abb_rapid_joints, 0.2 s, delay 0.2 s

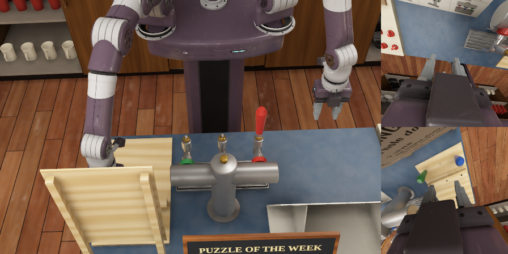R joints 14 57 22 60 0 43 -1, 545 -312 225, -1 0 -100, -23 -97 0, 48. L joints 23 9 42 103 0 25 -24, 352 315 317, -1 0 -100, -1 -100 0, 44. Torso joints 850. Base. Camera 1235 -33 1326, -64 -4 -76, 0 100 -5
T_ROB_R: MoveAbsJ [14.3,56.6,21.8,59.8,0.1,42.6,-1.3], vmax, fine, tool0;
T_ROB_R: g_MoveTo 48.4;
T_ROB_L: MoveAbsJ [23.3,9.0,42.5,103.3,-0.4,25.4,-23.6], vmax, fine, tool0;
T_ROB_L: g_MoveTo 43.7;
Set_torso [849.6];
Set_base [0.0,0.0,0.0];

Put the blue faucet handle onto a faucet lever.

T_ROB_R: MoveAbsJ [20.5,73.2,16.1,45.8,-0.3,45.4,-17.4], vmax, fine, tool0;
T_ROB_L: MoveAbsJ [23.3,9.0,42.5,103.3,-0.5,25.5,-23.6], vmax, fine, tool0;
Set_base [0.0,0.1,0.0];
